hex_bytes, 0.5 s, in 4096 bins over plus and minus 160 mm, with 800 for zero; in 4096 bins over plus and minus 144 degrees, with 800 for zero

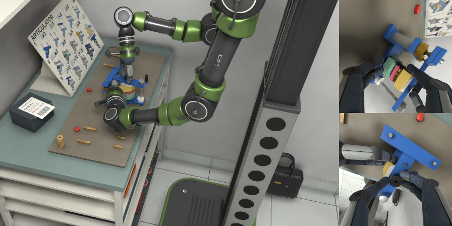R -97 952 1222, -1 100 0, -29 -1 96, 23, tips 0 -22 145, 12 18 147, -12 20 146. L -124 1018 1185, 5 57 82, -32 -77 56, 49, tips 0 34 146, 12 -33 146, -12 -33 146. Base. Camera 1947, 5 68 73, 100 -8 0

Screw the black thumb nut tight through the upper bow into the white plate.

81280A8097FF7FBAF2F7C8008547EC8007B37F78007A77EE8008008008008008009C7800800800800800800800800800800800800
